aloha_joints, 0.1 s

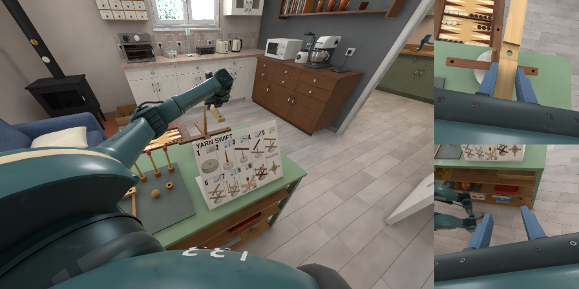R joints 65 64 -44 65 -62 99 -76, 500 -405 346, 12 73 -68, 99 -16 0, 48. L joints 73 40 -57 64 -149 90 68, 652 448 299, 36 52 -78, 81 -58 -1, 29. Torso joints 435. Base. Head 34 40. Camera 100 47 622, 64 43 -64, 56 -83 0
[1.280, 0.691, -0.998, 1.116, -2.599, 1.575, 1.180, 0.27, 1.141, 1.124, -0.772, 1.126, -1.082, 1.728, -1.333, 0.43, 0.435, 0.000, 0.000, 0.000, 0.590, 0.699]

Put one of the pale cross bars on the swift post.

[1.305, 0.669, -1.043, 1.078, -2.603, 1.597, 1.259, 0.00, 1.140, 1.125, -0.772, 1.127, -1.081, 1.726, -1.334, 0.43, 0.435, 0.000, 0.000, 0.000, 0.589, 0.699]
